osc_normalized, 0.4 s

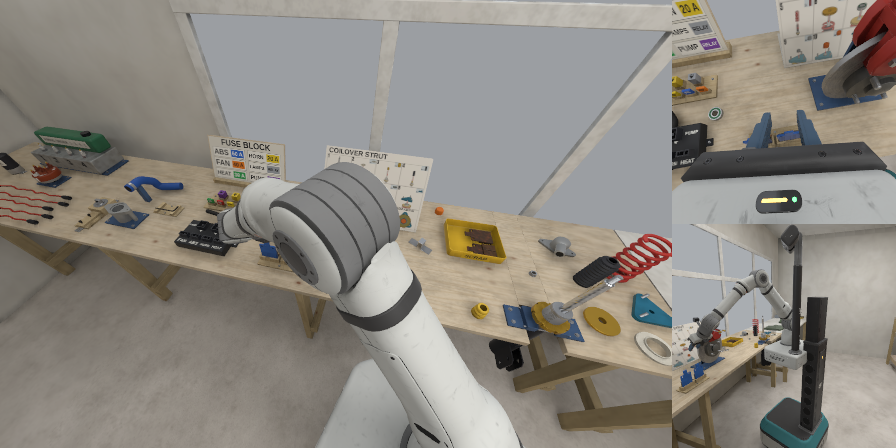R 333 588 215, 69 13 -72, 19 -98 0, 36. Base. Head 31 48. Camera -9 191 765, 58 34 -74, 51 -86 0

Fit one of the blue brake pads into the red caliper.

[-0.313, 0.285, -0.361, 0.009, -0.008, 0.110, 0.35, 0.000, 0.000, 0.000, 0.000, 0.000]
